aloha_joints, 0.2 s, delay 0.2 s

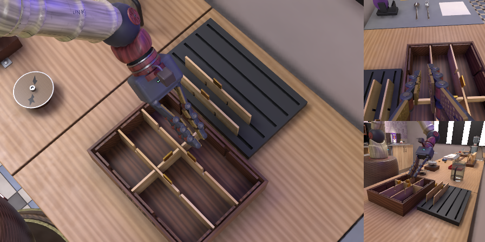R joints 18 17 37 88 -63 57 -47, 507 -372 141, -20 -72 -67, -96 27 0, 13. Torso joints 170. Base. Camera 180 -572 1148, 31 22 -92, 52 -86 -3
[0.315, 0.303, 0.651, 1.532, -1.096, 0.991, -0.816, 0.10, 0.170, 0.000, 0.000, 0.000]

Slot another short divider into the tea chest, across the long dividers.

[0.220, 0.474, 0.547, 1.342, -0.921, 1.067, -0.923, 0.19, 0.170, 0.000, 0.000, 0.000]
